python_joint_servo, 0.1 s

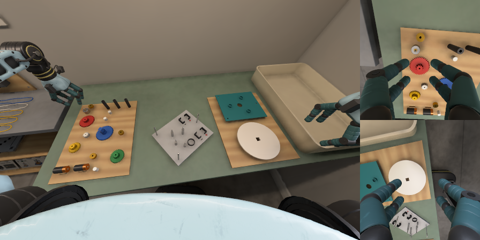R joints 124 102 -99 126 -81 114 26, 306 -413 1041, 0 0 -100, -100 0 0, 64, tips 19 -40 131, 19 40 131, -19 40 131, -19 -40 131. L joints 111 68 -122 67 -78 82 -81, 491 526 926, 0 0 -100, 22 -98 0, 36, tips 19 26 131, 19 -27 131, -19 -27 131, -19 26 131. Torso joints 664. Base. Camera 117 3 1352, 55 2 -83, 4 -100 0
right.servo_j([2.170, 1.779, -1.728, 2.192, -1.410, 1.990, 0.458])
right.gripper.move(0.064)
right.move_thumb(0.019, -0.040, 0.131)
right.move_index(0.019, 0.040, 0.131)
right.move_middle(-0.019, 0.040, 0.131)
right.move_ring(-0.019, -0.040, 0.131)
left.servo_j([1.938, 1.181, -2.131, 1.177, -1.361, 1.423, -1.410])
left.gripper.move(0.036)
left.move_thumb(0.019, 0.026, 0.131)
left.move_index(0.019, -0.027, 0.131)
left.move_middle(-0.019, -0.027, 0.131)
left.move_ring(-0.019, 0.026, 0.131)
torso.move(0.664)
base.move(0.000, 0.000, 0.000)

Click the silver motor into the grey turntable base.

right.servo_j([2.170, 1.777, -1.728, 2.191, -1.410, 1.989, 0.458])
right.move_thumb(0.019, -0.040, 0.130)
left.servo_j([1.937, 1.179, -2.131, 1.176, -1.361, 1.423, -1.410])
left.gripper.move(0.037)
